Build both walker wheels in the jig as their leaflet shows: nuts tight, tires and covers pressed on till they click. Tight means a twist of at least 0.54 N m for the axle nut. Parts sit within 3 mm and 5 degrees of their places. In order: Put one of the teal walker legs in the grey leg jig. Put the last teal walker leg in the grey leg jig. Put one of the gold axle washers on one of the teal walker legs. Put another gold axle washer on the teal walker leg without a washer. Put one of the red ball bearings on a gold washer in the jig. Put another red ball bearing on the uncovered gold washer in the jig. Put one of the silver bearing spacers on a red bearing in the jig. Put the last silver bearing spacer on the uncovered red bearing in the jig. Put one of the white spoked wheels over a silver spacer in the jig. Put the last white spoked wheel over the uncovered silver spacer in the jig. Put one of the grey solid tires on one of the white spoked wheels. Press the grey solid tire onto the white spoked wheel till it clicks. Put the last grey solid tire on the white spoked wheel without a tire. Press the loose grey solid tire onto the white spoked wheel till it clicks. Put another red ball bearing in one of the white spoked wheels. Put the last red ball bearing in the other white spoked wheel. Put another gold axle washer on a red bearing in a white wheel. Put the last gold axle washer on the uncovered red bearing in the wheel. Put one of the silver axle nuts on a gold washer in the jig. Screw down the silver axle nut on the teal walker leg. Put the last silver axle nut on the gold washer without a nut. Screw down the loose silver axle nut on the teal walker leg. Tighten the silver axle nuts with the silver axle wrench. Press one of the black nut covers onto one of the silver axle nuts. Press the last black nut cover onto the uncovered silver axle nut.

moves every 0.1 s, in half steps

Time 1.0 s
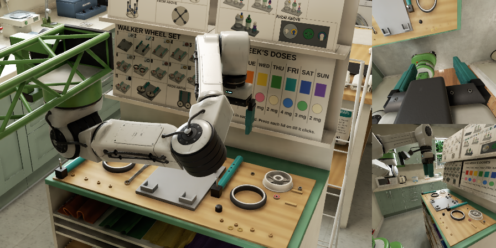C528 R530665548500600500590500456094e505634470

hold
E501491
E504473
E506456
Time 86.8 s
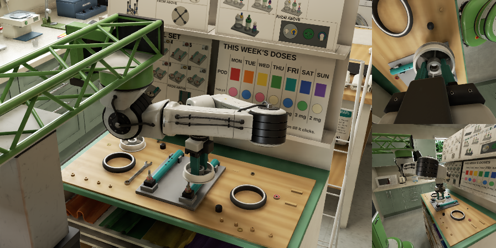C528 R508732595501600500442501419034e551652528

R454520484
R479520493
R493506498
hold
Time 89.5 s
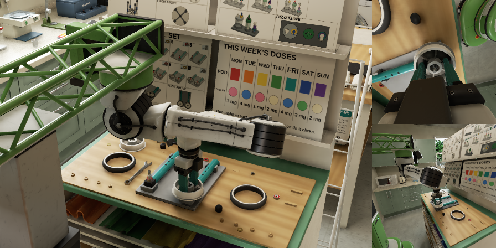C528 R502747593500600500442500419047e552663532

R494476503500498500500
R487454512501494499500
R462462542500484497500
R435486571500472497500e506520636
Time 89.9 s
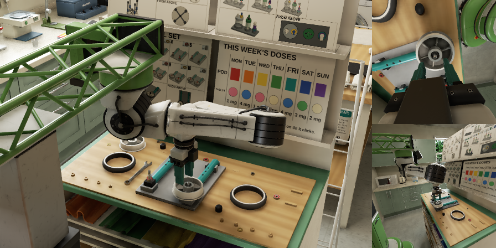C528 R499741597501600501446501416047e553660539

R416504589501464496500e494538667
R415512593501462496500
R418516596501462496500
R423514599501464496500
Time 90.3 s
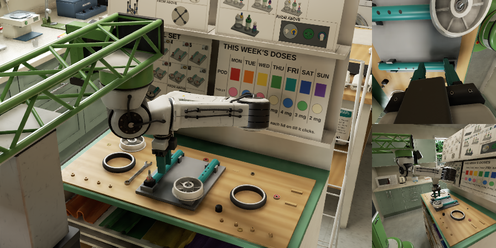C528 R479743619504600502474503403047e549667575

R427512603501466496500
R434514608500466497500
R439514609500466497500
R441514612500468494500e427510598
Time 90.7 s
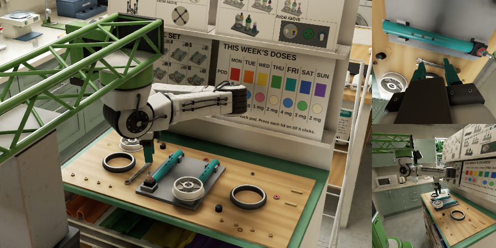C528 R467746639506600502496503400047e535669602

R444512615500468494500
R447512615500468497500
R451512616500468497500
R454512617501470496500
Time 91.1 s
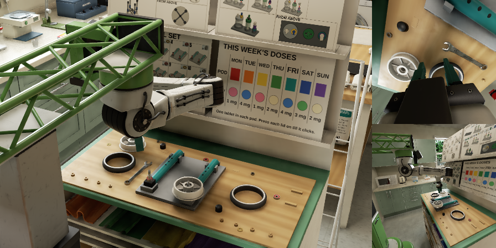C528 R454749667509600503522501402047e518670620

R455510615501472496500
R460510608500472497500
R469508586500478497500
R479506559500486497500
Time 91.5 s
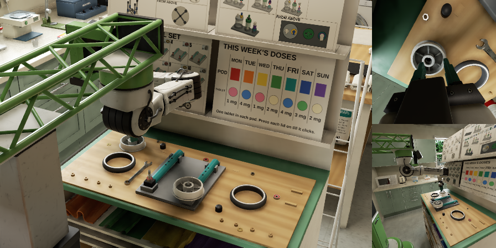C528 R445751687511599504539499408047e500671631

R494502531501492499500
R500500511
hold
hold
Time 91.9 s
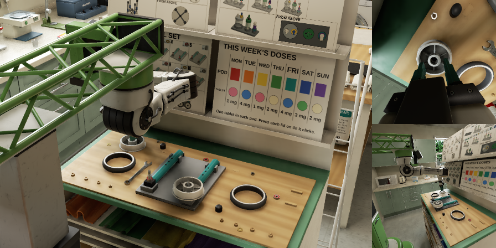C528 R445752689511599505541500409047e496671633

R503516500
R506530500
R504536501
R504528501501502501460
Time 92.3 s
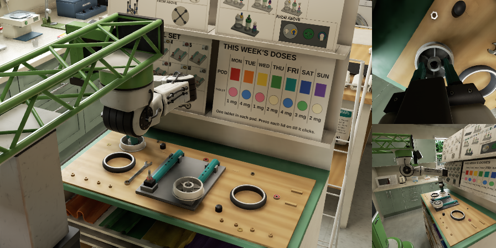C528 R445758690511599505541500409047e496674632

R501518499501500501460
R503504500500500500460
R500498500
R500498500500500500460
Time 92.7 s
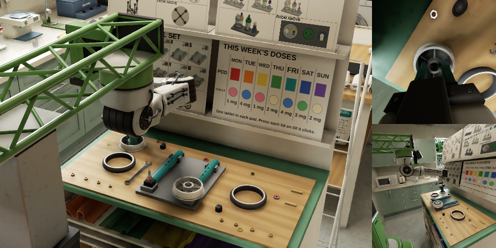C528 R446759690511599505541500409035e496675632

R500500500500500500465
hold
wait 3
R499476490
R503454475
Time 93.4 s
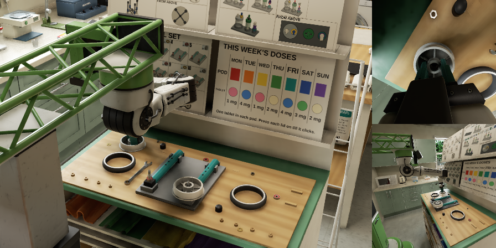C528 R446758689511599505541500409035e496674632

R514446439
R524456404500500500500e578476463
R533460385e587478452
R536462379e582476449
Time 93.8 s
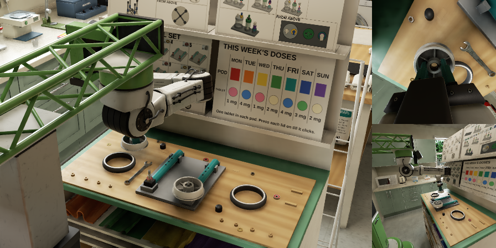C528 R450748672511599506541501409034e511668625

R536462379e575474448
R535464378
R535464378
R536464379
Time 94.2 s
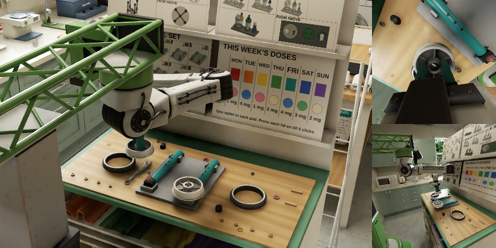C528 R457741649511599506541501409034e526662614

R535464380
R533464379
R535464380e549480433
R533470390
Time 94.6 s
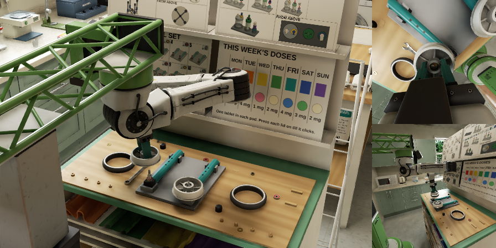C528 R464733624511599506541501409034e538657600

R523496423
R511520456
R503522483
R500508494
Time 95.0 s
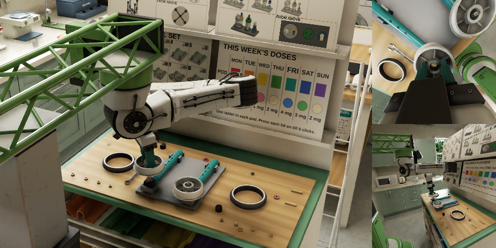C528 R468734610511599505541500409035e541658594

hold
R500498500
hold
R501506501
R501512501
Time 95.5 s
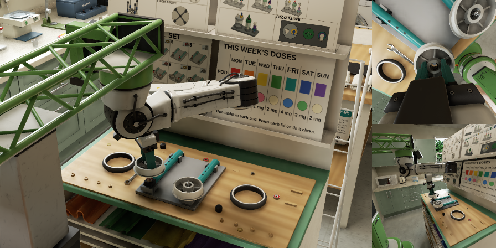C528 R468735610511599505541500409034e542658594

R500514500
R500514500
R500518500
R500524500
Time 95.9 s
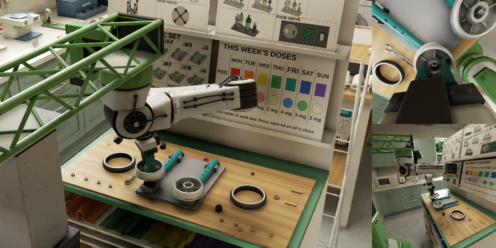C528 R469739610511599505541500409034e541661594

R499528499
R499528499
R500520500
R500514500
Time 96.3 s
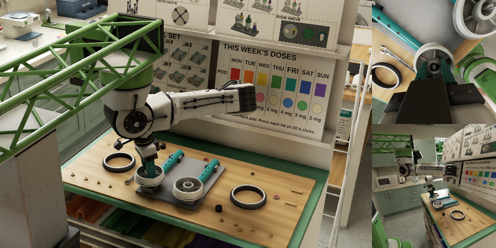C528 R469745610511599505541500409034e541664594

R500512500
R500512500
R500508500
hold
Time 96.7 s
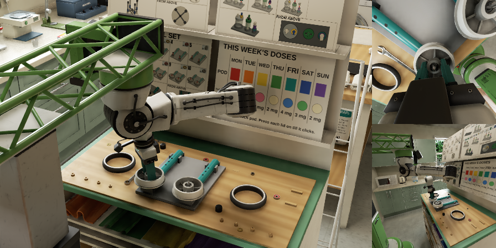C528 R469747610511599505541500409034e541666594

hold
R500500500500500500515
R500500500500500500513
hold
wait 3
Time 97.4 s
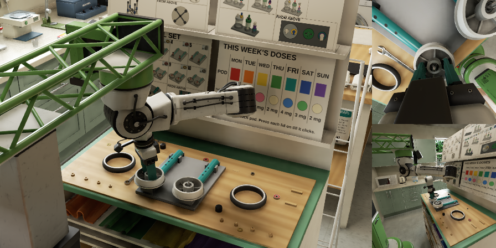C528 R469747610511599505541500409047e541666594

hold
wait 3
R500476500
R499452501500500500482
R490428513
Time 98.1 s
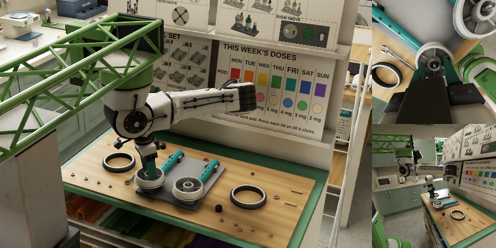C528 R469742610511599505541500409047e541662594

R478422529500500503500e493456521
R461456557499500504500e471486545
R446502582499500504500e455518566
R436532595497500506500e442540572
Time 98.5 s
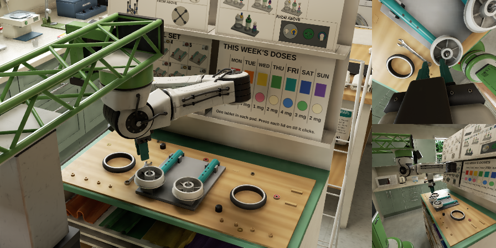C528 R461733621509599504541500409029e535659603

R436538595497500506500
R436542595497500506500
R436542595500500506500
R437542594500500506500
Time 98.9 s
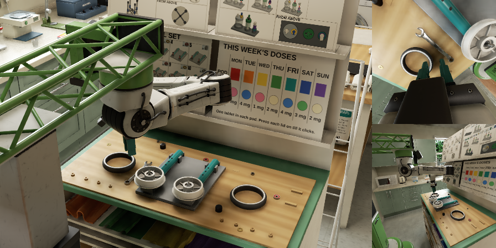C528 R447741641505600502540500409029e522667617

R437542594500500506500
R439542589497500506500
R445538584499500504500
R458530563501500504500
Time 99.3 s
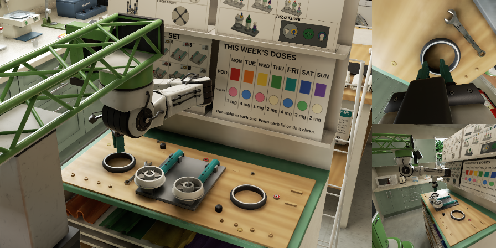C528 R435750660502600500540499409029e507673627

R471520545501500504500
R485510522
hold
hold
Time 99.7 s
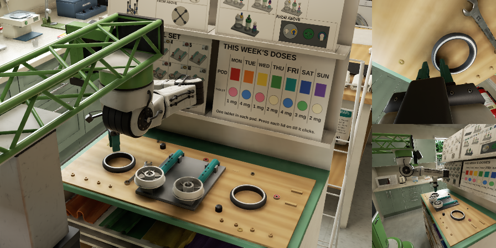C528 R431752666500600500540500409029e502675629

hold
R500514500
R499528499
R497532497
